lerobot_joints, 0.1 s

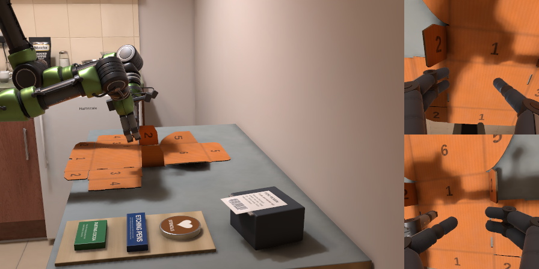R joints -5 2 105 49 -88 96, 523 -78 90, 24 18 -95, 2 -98 -18, 40, tips 0 -29 129, 12 28 131, -12 28 131. L joints -12 11 96 40 -94 110, 521 52 78, 1 -2 -100, 2 -100 2, 72, tips 0 45 145, 12 -44 146, -12 -44 146. Torso joints 658. Base. Camera 523 -1341 444, 15 95 -27, 99 -16 0
{"right_j1.pos": -5.0, "right_j2.pos": 2.2, "right_j3.pos": 105.0, "right_j4.pos": 48.7, "right_j5.pos": -87.5, "right_j6.pos": 96.3, "right_grip.pos": 31, "right_thumb_x.pos": 0.0, "right_thumb_y.pos": -29.1, "right_thumb_z.pos": 129.3, "right_index_x.pos": 11.5, "right_index_y.pos": 27.7, "right_index_z.pos": 130.6, "right_middle_x.pos": -11.5, "right_middle_y.pos": 27.6, "right_middle_z.pos": 130.5, "left_j1.pos": -12.2, "left_j2.pos": 10.8, "left_j3.pos": 95.9, "left_j4.pos": 39.6, "left_j5.pos": -93.8, "left_j6.pos": 110.4, "left_grip.pos": 57, "left_thumb_x.pos": 0.0, "left_thumb_y.pos": 44.9, "left_thumb_z.pos": 145.3, "left_index_x.pos": 11.5, "left_index_y.pos": -44.2, "left_index_z.pos": 146.2, "left_middle_x.pos": -11.5, "left_middle_y.pos": -44.0, "left_middle_z.pos": 146.3, "t1.pos": 658.0, "forward.pos": 0.0, "left.pos": 0.0, "turn_left.pos": 0.0}

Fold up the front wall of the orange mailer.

{"right_j1.pos": -8.1, "right_j2.pos": -10.3, "right_j3.pos": 114.3, "right_j4.pos": 47.4, "right_j5.pos": -80.8, "right_j6.pos": 91.2, "right_grip.pos": 31, "right_thumb_x.pos": 0.0, "right_thumb_y.pos": -29.3, "right_thumb_z.pos": 129.4, "right_index_x.pos": 11.5, "right_index_y.pos": 27.6, "right_index_z.pos": 130.9, "right_middle_x.pos": -11.5, "right_middle_y.pos": 27.8, "right_middle_z.pos": 130.2, "left_j1.pos": -15.3, "left_j2.pos": 5.9, "left_j3.pos": 94.6, "left_j4.pos": 38.4, "left_j5.pos": -88.3, "left_j6.pos": 108.4, "left_grip.pos": 57, "left_thumb_x.pos": 0.0, "left_thumb_y.pos": 45.5, "left_thumb_z.pos": 144.9, "left_index_x.pos": 11.5, "left_index_y.pos": -44.1, "left_index_z.pos": 146.3, "left_middle_x.pos": -11.5, "left_middle_y.pos": -43.5, "left_middle_z.pos": 146.1, "t1.pos": 658.0, "forward.pos": 0.0, "left.pos": -0.1, "turn_left.pos": 0.0}
